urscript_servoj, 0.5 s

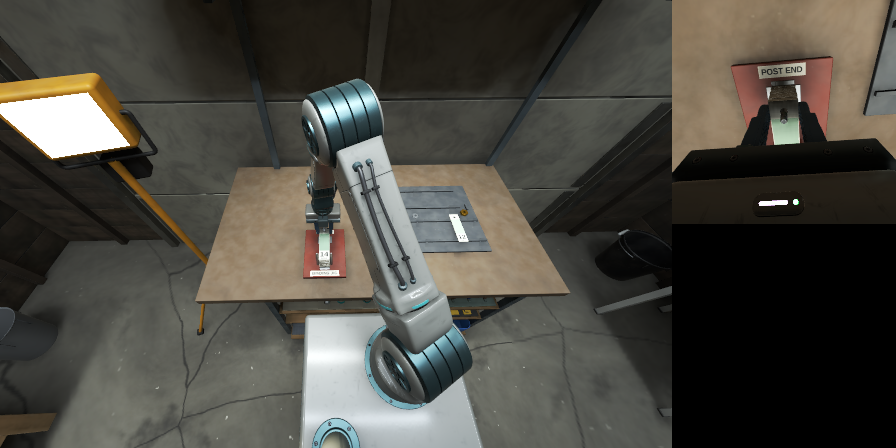R joints -29 42 -8 113 13 27 11, 491 177 81, 0 0 -100, 0 -100 0, 35. Torso joints 553. Base. Camera -3 148 795, 59 -2 -81, -3 -100 0
servoj([-0.5042, 0.7301, -0.1441, 1.9670, 0.2213, 0.4637, 0.1964])
rq_move(174)
set_torso([0.553])
set_base([0.000, 0.000, 0.0000])

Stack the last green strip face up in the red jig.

servoj([-0.5061, 0.7250, -0.1466, 1.9653, 0.2198, 0.4704, 0.1978])
rq_move(151)
